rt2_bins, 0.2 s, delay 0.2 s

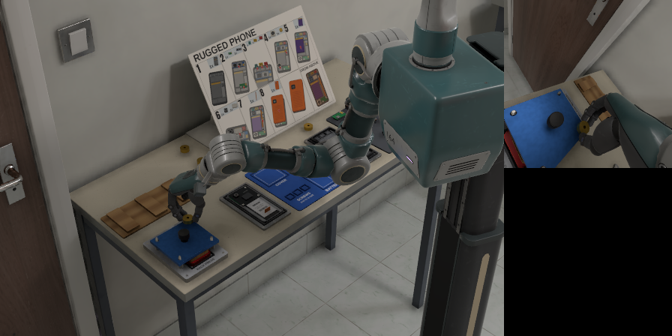R 464 -298 55, 0 -1 -100, 74 -67 1, 18, tips 13 29 124, 24 62 125, 6 61 125, -10 42 56, -22 42 51. Base. Camera 743 1048 1205, -25 -76 -60, -94 33 -2

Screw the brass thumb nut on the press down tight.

0 128 128 132 128 128 178 194 128 127 127 128 129 128 128 129 128 128 128 128 128 128 128 128 128 128
